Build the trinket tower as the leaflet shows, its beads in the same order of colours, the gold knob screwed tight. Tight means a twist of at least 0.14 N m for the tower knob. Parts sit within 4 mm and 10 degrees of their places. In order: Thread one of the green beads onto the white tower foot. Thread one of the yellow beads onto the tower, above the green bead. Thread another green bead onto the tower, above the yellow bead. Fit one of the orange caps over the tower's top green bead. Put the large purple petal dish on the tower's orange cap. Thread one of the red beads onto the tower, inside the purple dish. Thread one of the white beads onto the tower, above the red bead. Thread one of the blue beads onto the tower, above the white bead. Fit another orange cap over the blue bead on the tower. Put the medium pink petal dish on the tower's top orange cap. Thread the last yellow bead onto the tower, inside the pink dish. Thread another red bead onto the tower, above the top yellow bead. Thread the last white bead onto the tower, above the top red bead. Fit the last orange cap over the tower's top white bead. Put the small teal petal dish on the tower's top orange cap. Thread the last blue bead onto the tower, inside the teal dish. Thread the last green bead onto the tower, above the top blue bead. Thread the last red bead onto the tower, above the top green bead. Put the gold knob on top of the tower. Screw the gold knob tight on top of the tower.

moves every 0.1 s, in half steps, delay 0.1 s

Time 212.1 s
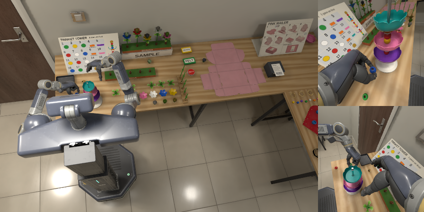C566 R421847452479593469417500556094t515493624i521601625m504601625r488602622l472601604e484858414 L384887435535591477444500417010t515472624i516438626m507456568r490459560l479460554e328863355

R521500526 L524394502e472458550
L524394502e476454554
L528396504e480450559
L532398506e486446562
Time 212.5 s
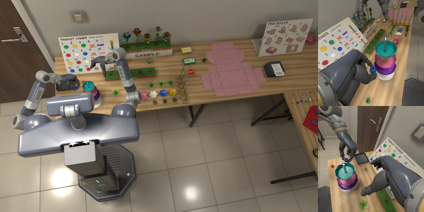C566 R424847456479593469417500556094t515493624i521601625m504601625r488602622l472601604e485857415 L389864436535591477444500417010t515472624i516439626m507456567r490459560l479460554e322854366

L543406509e494444568
L556416511
L555434509
L543456509
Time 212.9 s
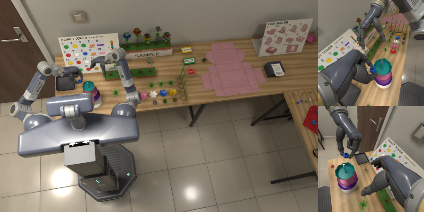C566 R424847456479593469417500556094t515493624i521601625m504601625r488602622l472601604e485857415 L400846438535591477444500417010t515472624i516439626m507456567r490459560l479460554e322842380

R500498497 L525478504t501495499m500500501
hold
hold
hold
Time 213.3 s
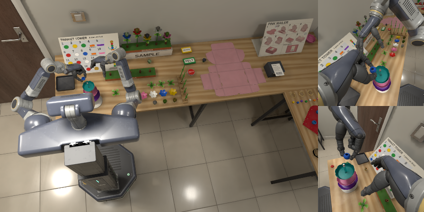C566 R424847456479593469417500556094t515493624i521601625m504601625r488602622l472601604e485857415 L403843439535591477444500417010t516472624i516439626m507456568r490459560l479460554e324840383

hold
hold
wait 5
L512500492
L522500485
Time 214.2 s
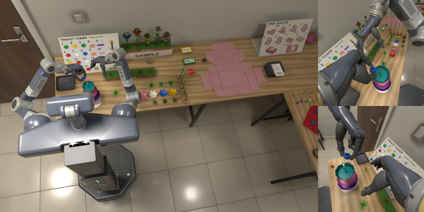C566 R424847456479593469417500556094t515493624i521601625m504601625r488602622l472601604e485857415 L403843439535591477444500417010t516472624i516439626m507456568r490459560l479460554e324840383

L526502481
L523504484
L516504488
L507504493
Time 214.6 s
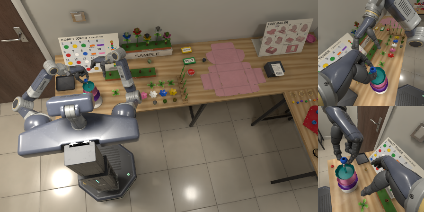C566 R424847456479593469417500556094t515493624i521601625m504601625r488602622l472601604e485857415 L408844436535591477444500417010t516472624i516439626m507456568r490459560l479460554e325841384

L503504497
L501506499
L500508497
L500510497
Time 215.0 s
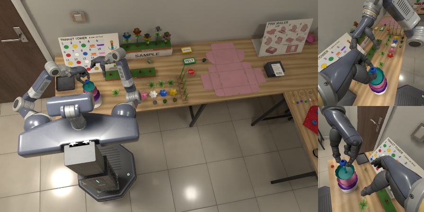C566 R424847456479593469417500556094t515493624i521601625m504601625r488602622l472601604e485857415 L408846436535591477444500417010t516472624i516439626m507456568r490459560l479460554e325842384

L500516497
L500524497
L499540499e501518483
L501554499e502526476
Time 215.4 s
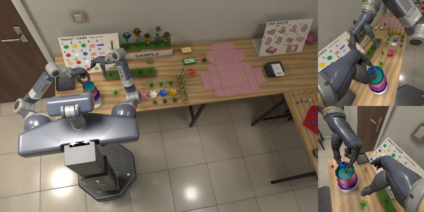C566 R424847456479593469417500556094t515493624i521601625m504601625r488602622l472601604e485857415 L408850435535591477444500417010t516472624i516439626m507456568r490459560l479460554e326846381

L501556499e505530476
L500548497
L499528499
hold
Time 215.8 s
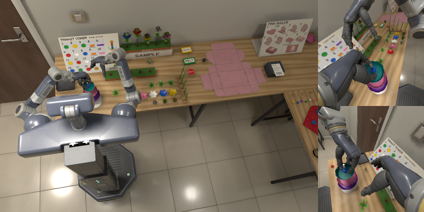C566 R424847456479593469417500556094t515493624i521601625m504601625r488602622l472601604e485857415 L408861435535591477444500417010t516472624i516439626m507456568r490459560l479460554e327851376

hold
hold
Lt501497500i500502500
Lt500501500i500501500
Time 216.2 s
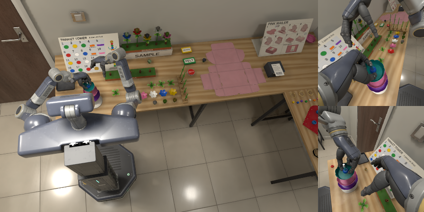C566 R424847456479593469417500556094t515493624i521601625m504601625r488602622l472601604e485857415 L408862436535591477444500417010t516472624i516438626m507456568r490459560l479460554e327851376

L501498499500502500500t500502500i500499500
L500496500t500503500i500497500
L494480503t500503500i500496500
L481464506t500507500i500490500m500500501r500500501l500500501
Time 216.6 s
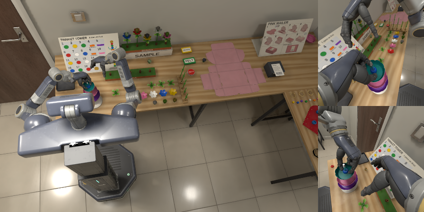C566 R424847456479593469417500556094t515493624i521601625m504601625r488602622l472601604e485857415 L408860436535591476444500417015t516475624i516436626m507456568r490459560l479460554e326850377

L461470508t499506500i499490500m500500502r500500502l500500502
L442492507t499504500r500500503l500500503
L433530504t499501500m499500504r500500503l500500502
L432564497l500500502e490530444
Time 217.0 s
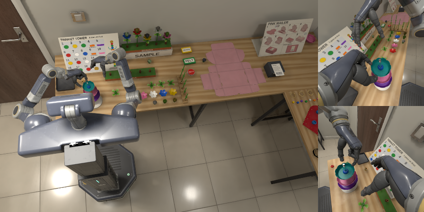C566 R424847456479593469417500556094t515493624i521601625m504601625r488602622l472601604e485857415 L397859438535591476444500417025t515481624i515426626m506456571r490459563l479460557e323850373

L434578493m500500503r500500502
L434578493
L435578494m500500501l500501501
L435578494499498501500r500500501
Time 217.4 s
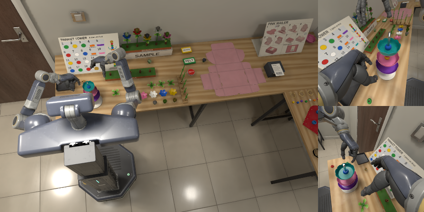C566 R424847456479593469417500556094t515493624i521601625m504601625r488602622l472601604e485857415 L382876437536590476444501417025t515481624i515425626m506456574r490459565l478460559e324858360

L434578493
L434576493e504514466
L441570495501500501500e502508476
L445562496
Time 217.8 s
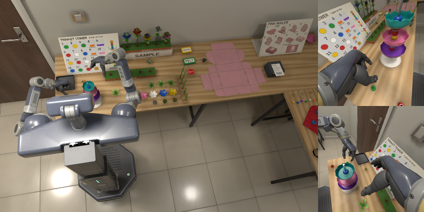C566 R424847456479593469417500556094t515493624i521601625m504601625r488602622l472601604e485857415 L366895436536590477444500417025t515481624i515425626m506456574r490459566l478461559e325862352

L455554495
L463544496
L472534496
L478526496
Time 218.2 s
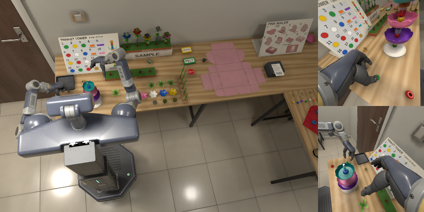C566 R424847456479593469417500556094t515493624i521601625m504601625r488602622l472601604e485857415 L359903435536590477444500417025t515481624i515425626m506456574r490459566l478461559e327864350

L483520496
L487514498
L493508498
L497504500
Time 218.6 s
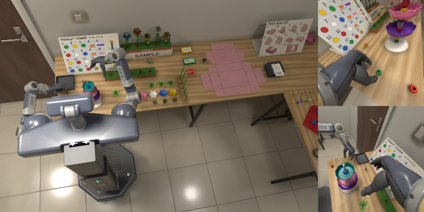C566 R424847456479593469417500556094t515493624i521601625m504601625r488602622l472601604e485857415 L356907435535591477444500417025t515481624i515425626m506456574r490459566l478461559e327864350

hold
hold
hold
L506514495
L512530489
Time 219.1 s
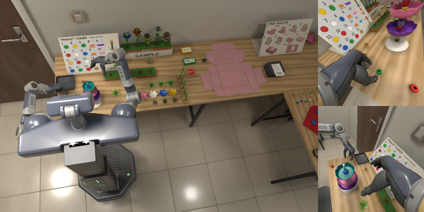C566 R424847456479593469417500556094t515493624i521601625m504601625r488602622l472601604e485857415 L356908435535591477444500417025t515481624i515425626m506456574r490459566l478461559e328864350

L515540486
L518540487e513510491
L515534489
L509524492
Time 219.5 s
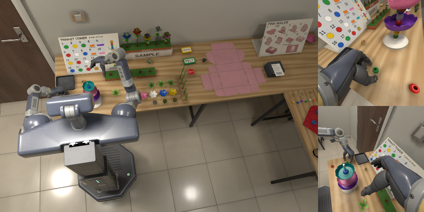C566 R424847456479593469417500556094t515493624i521601625m504601625r488602622l472601604e485857415 L359916433535591477444500417025t515481624i515425626m506456574r490459566l478461559e331867348

L506510495
L503502497i500500499
hold
hold
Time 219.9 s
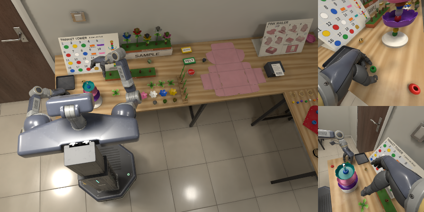C566 R424847456479593469417500556094t515493624i521601625m504601625r488602622l472601604e485857415 L360918432535591477444500417025t515481624i515426625m506456574r490459566l478461559e331867348

Lt500496500i500504500
Lt500495500
Li500504500
Lt500495500i500504500
Lt500495500i500504500
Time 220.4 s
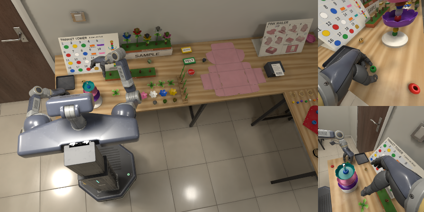C566 R424847455479593469417500556094t515493624i521601625m504601625r488602622l472601604e485857415 L360918432535591476444500417021t516479625i515430625m506456574r490459566l478461559e331867348

Lt500494500i500504500
Lt499494499i500504500
Lt499493499i500504500
Li500504500
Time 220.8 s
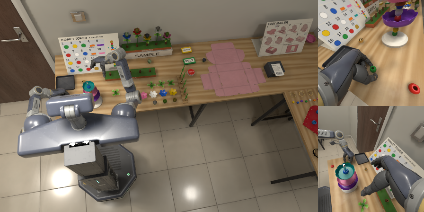C566 R424847456479593469417500556094t515493624i521601625m504601625r488602622l472601604e485857415 L360918432535591476444500417014t516474624i515434625m506456574r490459566l478461559e331867348

Li500505500
Lt499496500i500505500
Lt499498499i500503499
Lt500494499i501506498m500500498r500500498l501500499
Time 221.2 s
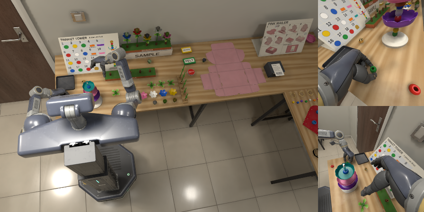C566 R424847456479593469417500556094t515493624i521601625m504601625r488602622l472601604e485857415 L360918432535591477444500417010t516472624i515436626m506456574r490459566l478461559e331868348

Lt500493498i501507497m500500497r500500497l501499497
L500496497i501507498m500500497
L501476499m500500497r500500497l500500498
L504450499i500505499m500500497r500500497l500500498
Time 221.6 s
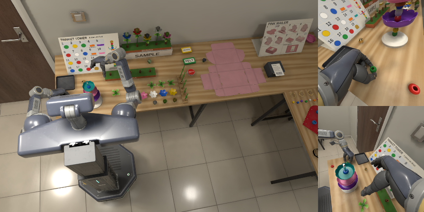C566 R424847456479593469417500556094t515493624i521601625m504601625r488602622l472601604e485857415 L360916432535591477444500417009t515471624i516437625m506456571r490459563l479460556e331867347

L510430499t500496499i500504499m500500497l500500498
L518418499t501496499m500500497r499499498e478484506
L532412503m500500499e477480513
L541410506e479480522
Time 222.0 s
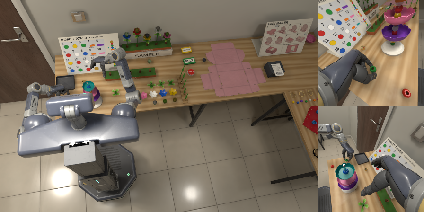C566 R424847456479593469417500556094t515493624i521601625m504601625r488602622l472601604e485857415 L364900433535591477445500417010t515471624i515437625m506456567r490459560l479460554e327865348

L546408506e482480528
L548408505e482476533
L551408505e481472539
L552410507e482468546
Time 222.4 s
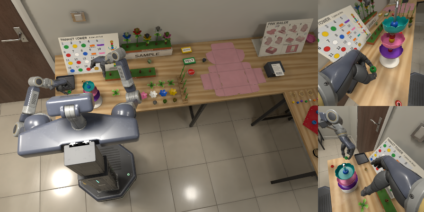C566 R424847456479593469417500556094t515493624i521601625m504601625r488602622l472601604e485857415 L374880434535591477444500417010t516471624i515437625m506456568r490459560l478460554e323859355

L555412507e485466552
L558414507e489464556
L561418507e493460561
L565420509e499456564
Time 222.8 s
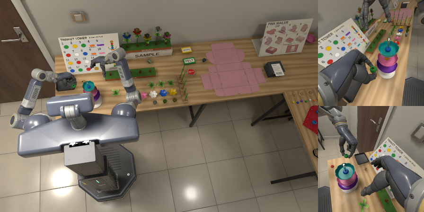C566 R424847456479593469417500556094t515493624i521601625m504601625r488602622l472601604e485857415 L386861436535591477444500417010t516471624i515437625m506456568r490459560l478460554e321851367

L568422509e504454567
L566428507e510454567
L556442505e512460554
L541456503
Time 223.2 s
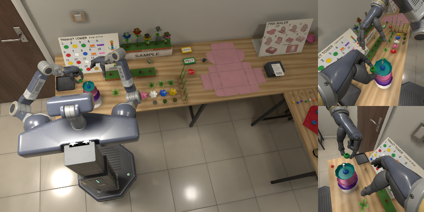C566 R424847456479593469417500556094t515493624i521601625m504601625r488602622l472601604e485857415 L400846438535591477444500417010t516471624i515437625m506456568r490459560l478460554e322841380

L521476502
hold
hold
hold
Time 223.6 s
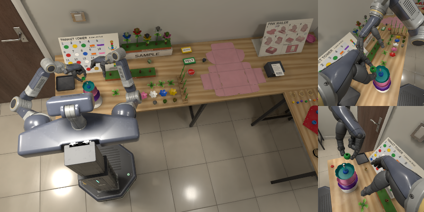C566 R424847456479593469417500556094t515493624i521601625m504601625r488602622l472601604e485857415 L403843439535591477444500417010t516471624i515437625m506456568r490459560l478460554e323839383

L500500497
hold
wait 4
L510500491
L521500484
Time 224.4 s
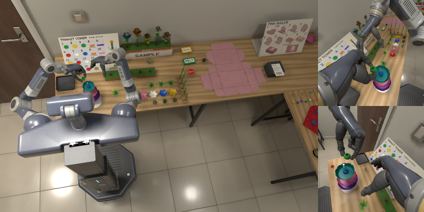C566 R424847456479593469417500556094t515493624i521601625m504601625r488602622l472601604e485857415 L403843439535591477445500417010t516471624i515437625m506456568r490459560l478460554e323839383

L525502483
L523504484
L516504488
L507504493
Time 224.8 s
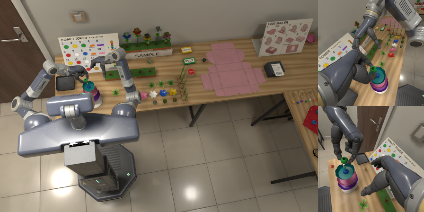C566 R424847456479593469417500556094t515493624i521601625m504601625r488602622l472601604e485857415 L407844436535591477444500417010t516471624i515437625m506456568r490459560l478460554e324840384

L502506496
L500508497
L500508497
L501510499
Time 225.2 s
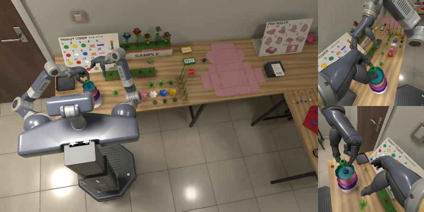C566 R424847456479593469417500556094t515493624i521601625m504601625r488602622l472601604e485857415 L408846435535591477444500417010t516471624i515437625m506456568r490459560l478460554e324841383

L501514499
L500520497
L500532497
L499538499
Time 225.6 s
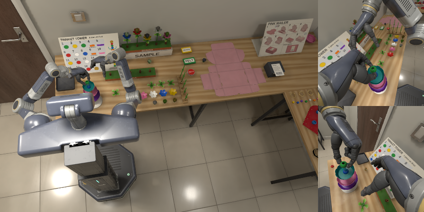C566 R424847456479593469417500556094t515493624i521601625m504601625r488602622l472601604e485857415 L408850435535591477444500417010t516471624i515437625m506456568r490459560l478460554e325845381

L499536499
L501530499e499514487
L501518499
hold
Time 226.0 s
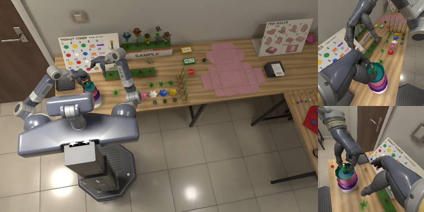C566 R424847456479593469417500556094t515493624i521601625m504601625r488602622l472601604e485857415 L408857435535591477444500417010t516471624i515437625m506456568r490459560l478460554e325848378

hold
hold
Rm500499500l500499501
Rt500499500i498502500m500485499r500493500l500498501
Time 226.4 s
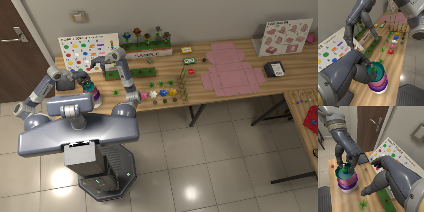C566 R424847456479593469417500556094t515493624i521601625m504601625r488602622l472601604e485857415 L408857435535591477444500417010t516471624i515437625m506456568r490459560l478460554e325848378

Rt500497499i496503499m500461486r500464493l502480505
Rt500496499i495504499m502449464r501444471l506451495
Rm502462453r502452449l507443468
Rm502483466r502476457l504464452
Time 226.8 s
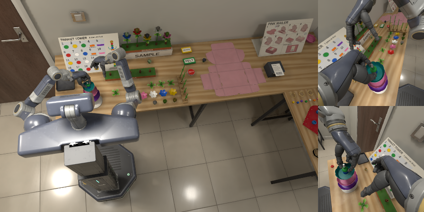C566 R424847456479593469417500556074t515489623i516605624m505552599r489552603l476562605e485857415 L408857435535591477444500417010t516471624i515437625m506456568r490459560l478460554e325848378

Rr501495479
Rm500499496l500500487
Rr500500498l501500498
Rr500501496l500500498 Lt501498500i500502500
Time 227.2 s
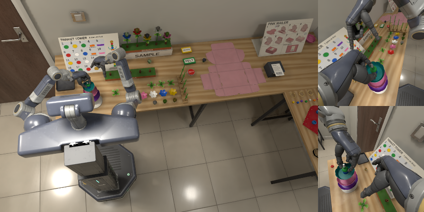C566 R424847456479593469417500556070t515488623i516604624m506543575r490539570l479538563e485857415 L408857435535591477444500417010t516471624i515437625m506456568r490459560l478460554e325848378

Rl500501497 Lt499500500i500501500
Rr500500498 Lt500501500i500499500
Rr500500499 L500498497500502500500t500503500i500497500
Rr500500499 L497488500t500504500i500496500
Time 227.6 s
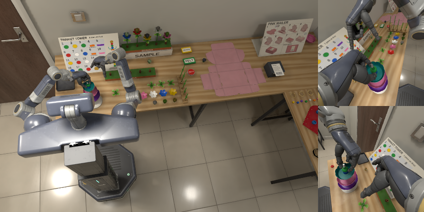C566 R424847456479593469417500556071t515488623i516604624m506543575r490540567l479539560e485857415 L408857435535591476444500417012t515473624i515436625m506456568r490459560l478460554e325848378

L490468507t500507500i500492500m500500502r500500502l500500501
L475458517t500505500i500493500r500501503l500500502
L458460531m500500502r500501504
L441482546i500498500m500500502l500500502
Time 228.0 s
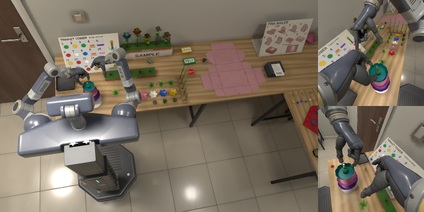C566 R424847456479593469417500556071t515488623i516604624m506543575r490540566l479539560e485857415 L402850440535591476444500417022t515479624i515428625m506456570r490460563l478460556e324843381

L432510556m500501504r500500502
L428532561r500500502l500500502e496494498
L426540562500498500500m500500503e496494501
L426540562l501500501
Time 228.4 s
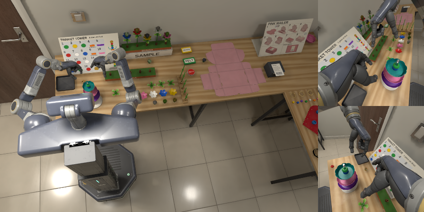C566 R424847456479593469417500556071t515488623i516604624m506543575r490540566l479539560e485857415 L387855453535590476444500417023t515480624i515427625m506457574r490460565l478460558e323842381

L426538562
L437532555l501501501
L451526542
L469518526
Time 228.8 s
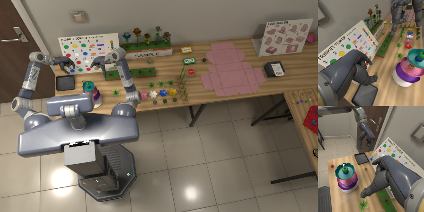C566 R424847456479593469417500556071t515488623i516604624m506543575r490540566l479539560e485857415 L373863465536590476444500417023t515480624i515427625m506456574r490460566l479461559e324840384

hold
L499500499
L500498497
hold
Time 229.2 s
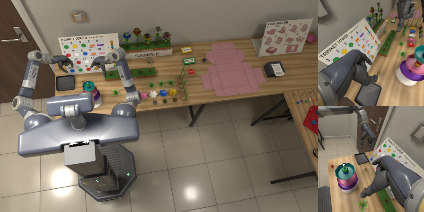C566 R424847456479593469417500556071t515488623i516604624m506543575r490540566l479539560e485857415 L371864466535591476444500417023t515480624i515427625m506456574r490460566l479461559e325840385

B498502496
B493508484
B487516467
B481524451
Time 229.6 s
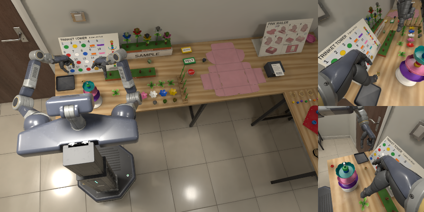C566 R428847453477593470420500560071t515488623i516604624m506543575r490540566l479539560e487857409 L376864467534591474440500420023t515480624i515427625m506456574r490460566l479461559e325840386

B476530440
B474532435
B475532436
B478529442
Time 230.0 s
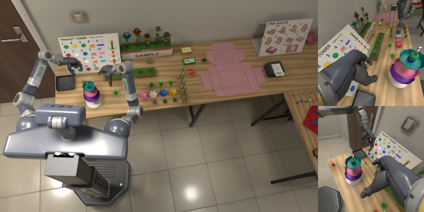C566 R439847437472593475433500574071t515488623i516604624m506543575r490540566l479539560e489857384 L390863460529591469426500432023t515480624i515427625m506456574r490460566l479461559e326840392

B482523453
B487515468
B494507485
hold
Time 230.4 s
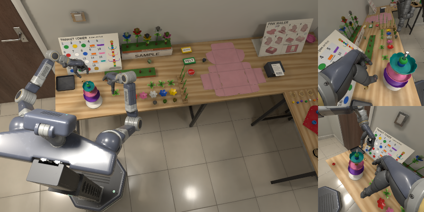C566 R443847429470593478441500580071t515488623i516604624m506543575r490540566l479539560e488857370 L398864457525591466420500440023t515480624i515427625m506456574r490460566l479461559e327840396

hold
hold
hold
hold
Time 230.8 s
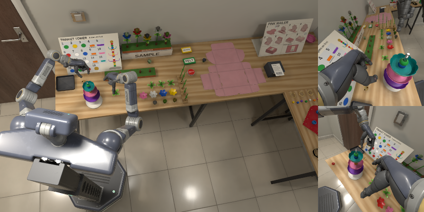C566 R444847430470593478440500580071t515488623i516604624m506543575r490540566l479539560e488857371 L398864458525591466420500440023t515480624i515427625m506456574r490460566l479461559e327840396

hold
hold
hold
hold
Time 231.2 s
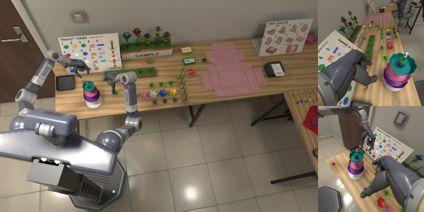C566 R444847429470593478440500580071t515488623i516604624m506543575r490540566l479539560e488857371 L398864457525591466420500440023t515480624i515427625m506456574r490460566l479461559e327840396

R484510477t500502501i499498501
R467522455500498500500t500510501i499489501
R452532436t501512501i500488501
R445536425499498501500t500513501i500488500
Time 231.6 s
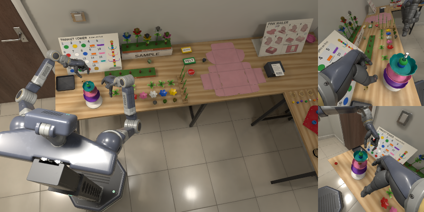C566 R438852421470593478440500580058t515495624i515594626m506543575r490540566l479539560e485863365 L398864457525591466420500440023t515480624i515427625m506456574r490460566l479461559e327840396

R443538422i500489500
R441540421499498501500i500489500
R438544426499496501500t500502498i500489500
R435548432499496501500t500507499i500496500
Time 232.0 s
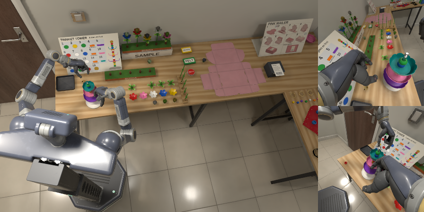C566 R425861405470592476439500579042t515505625i515580626m506543575r490540566l479539560e478873353 L398864457525591466420500440023t515480624i515427625m506456574r490460566l479461559e327840396

R430552445t500509500i500495500
R427558459499498501500t500511500i500496500
R425562477499496501500t500501500
R422566492t500504500i500492499m500500498r500500498l500500498
